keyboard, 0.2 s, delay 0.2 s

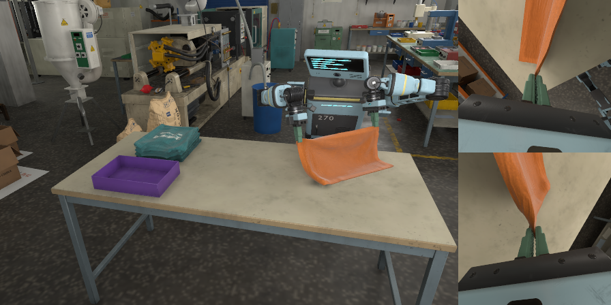R 303 596 1381, 12 95 -30, 34 -32 -88, 6. L 724 598 1553, 11 95 -29, -34 31 89, 2. Base. Camera 788, -1 43 90, 100 3 0

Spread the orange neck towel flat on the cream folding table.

R> a7 r21 w2 k2 e4 l1 L> r21 s24 k3 e4 x2
